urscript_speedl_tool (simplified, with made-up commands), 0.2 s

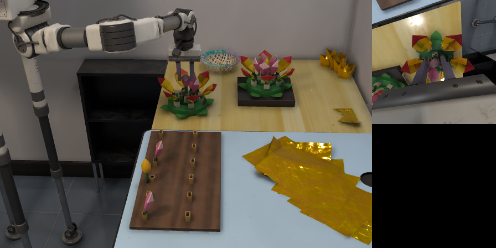R -24 799 1578, 0 100 1, -100 0 9, 33. Base. Camera 942, -1 54 84, 100 3 0

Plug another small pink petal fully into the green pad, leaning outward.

speedl(in_tool([0.001, 0.000, 0.055, 0.00, 0.00, 0.00]), a=5)
rq_move(178)
set_base([0.000, 0.000, 0.00])
